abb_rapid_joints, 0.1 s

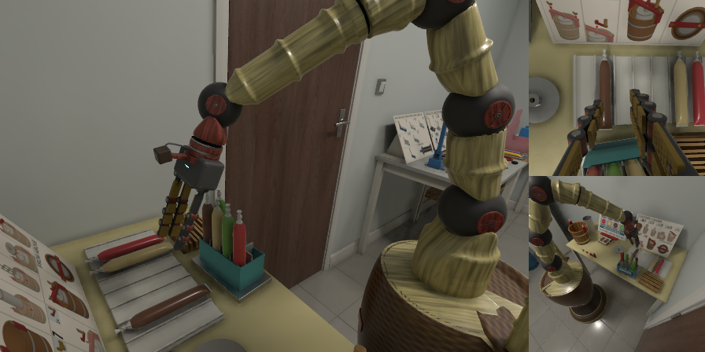R joints -14 16 9 101 11 37 132, 648 181 191, 27 18 -94, 79 -60 11, 37. Torso joints 90. Base. Camera 392 662 540, 15 -92 -37, -98 -19 7
MoveAbsJ [-13.5,15.6,9.0,100.9,10.7,36.5,132.3], vmax, fine, tool0;
g_MoveTo 37.4;
Set_torso [90.5];
Set_base [0.0,0.0,0.0];

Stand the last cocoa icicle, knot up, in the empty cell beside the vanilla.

MoveAbsJ [-20.2,21.5,9.3,97.0,-6.2,37.7,152.4], vmax, fine, tool0;
Set_base [0.1,0.2,0.0];
